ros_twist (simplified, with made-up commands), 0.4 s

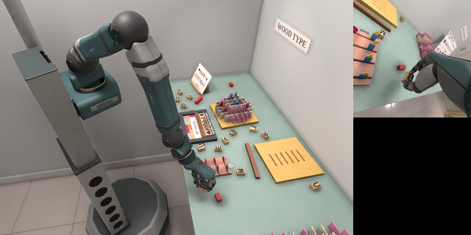R 203 -521 74, -11 -10 -99, 42 -91 5, 15, tips 15 26 124, 15 67 125, 7 45 63. Base. Camera -128 -844 824, 44 61 -66, 79 -62 -5

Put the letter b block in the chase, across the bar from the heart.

twist: {linear: {x: 0.131, y: 0.097, z: 0.082}, angular: {x: -0.09, y: -0.04, z: 0.28}}
gripper: {position: 0.000}
thumb: {thumb_x: 0.000, thumb_y: 0.000, thumb_z: 0.000}
index: {index_x: 0.000, index_y: 0.000, index_z: 0.000}
middle: {middle_x: 0.000, middle_y: 0.000, middle_z: 0.000}
cmd_vel: {linear: {x: 0.000, y: 0.000}, angular: {z: 0.000}}
